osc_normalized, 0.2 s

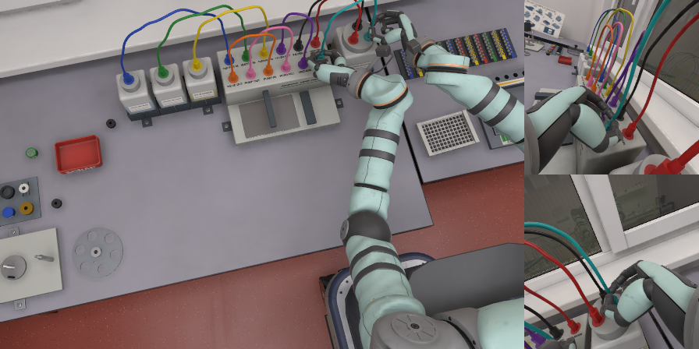R 695 59 900, 44 78 -44, 86 -50 -4, 0, tips 14 32 90, 16 47 92, 5 37 53. L 686 163 852, 90 -2 -43, -1 -100 4, 0, tips 14 -31 90, 15 -46 92, 5 -38 53. Base. Camera 191 412 1801, 25 -6 -97, -22 -98 0

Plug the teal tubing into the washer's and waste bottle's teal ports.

[-0.003, -0.003, -0.033, 0.000, 0.000, 0.000, 1.00, 0.000, 0.000, 0.000, 0.000, 0.000, 0.000, 0.000, 0.000, 0.000, -0.003, -0.007, -0.027, 0.000, 0.000, 0.000, 1.00, 0.000, 0.000, 0.000, 0.000, 0.000, 0.000, 0.000, 0.000, 0.000, 0.000, 0.000, 0.000]
